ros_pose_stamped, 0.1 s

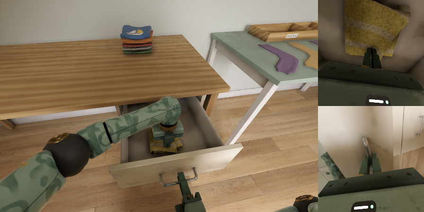R 384 -114 663, 98 0 -22, -22 0 -98, 10. L 530 -97 635, -7 0 -100, 0 -100 0, 4. Base. Head -10 45. Camera 254 -14 1155, 70 -12 -71, -17 -99 0
right_pose: {position: {x: 0.3844, y: -0.1135, z: 0.6627}, orientation: {x: -0.552, y: 0.551, z: -0.441, w: 0.444}}
right_gripper: {position: 0.0097}
left_pose: {position: {x: 0.5301, y: -0.0967, z: 0.6348}, orientation: {x: 0.999, y: 0.000, z: -0.035, w: 0.001}}
left_gripper: {position: 0.0041}
base: {forward: 0.0000, left: 0.0000, turn_left: 0.000}
head: {pan: -0.172, tilt: 0.786}

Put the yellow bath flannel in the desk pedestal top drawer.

right_pose: {position: {x: 0.3842, y: -0.1124, z: 0.6632}, orientation: {x: -0.551, y: 0.551, z: -0.440, w: 0.446}}
right_gripper: {position: 0.0002}
left_pose: {position: {x: 0.5294, y: -0.0978, z: 0.6446}, orientation: {x: 0.999, y: 0.000, z: -0.035, w: 0.002}}
left_gripper: {position: 0.0070}
base: {forward: 0.0001, left: 0.0000, turn_left: 0.000}
head: {pan: -0.170, tilt: 0.785}
